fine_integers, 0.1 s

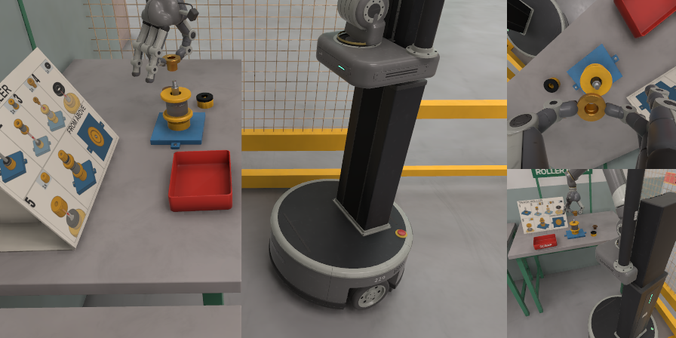R 651 12 1062, 0 -1 -100, 86 50 0, 40, tips 0 -33 158, 30 100 174, 0 31 160, -30 94 176. Camera 849 1088 1490, -31 -75 -59, -93 37 1
65089,1209,106192,15647,27209,-68,4044,0,-3323,15809,3034,10019,17440,0,3052,15968,-3034,9410,17603

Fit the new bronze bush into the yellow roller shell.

65201,3151,105779,15642,27237,-24,2550,0,-1743,15092,3034,9981,17460,0,625,14884,-3034,9418,17596
